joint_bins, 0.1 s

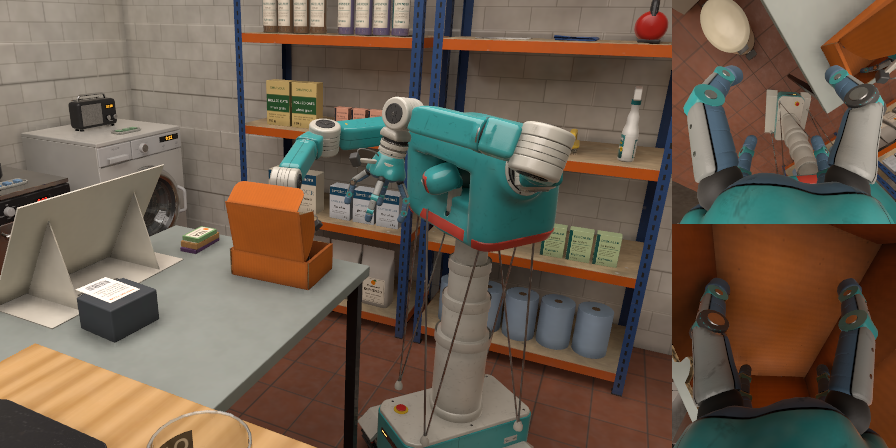R joints 91 22 -87 59 96 -71 42, 572 -40 830, 8 9 -99, 97 22 10, 126, tips 0 -74 123, 73 0 123, 0 73 123, -74 0 122. L joints 98 73 -70 116 -76 84 28, 441 220 1042, 21 -12 -97, 76 -60 24, 108, tips 0 61 123, 61 0 123, 0 -60 124, -61 0 123. Torso joints 375. Base. Camera 976 1266 1424, -37 -87 -34, -92 39 2

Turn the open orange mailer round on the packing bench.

128 129 128 125 132 128 110 255 128 128 128 128 128 128 128 128 128 128 128 128 128 127 128 128 127 131 118 219 128 128 128 128 128 128 128 128 128 128 128 128 128 128 128 128
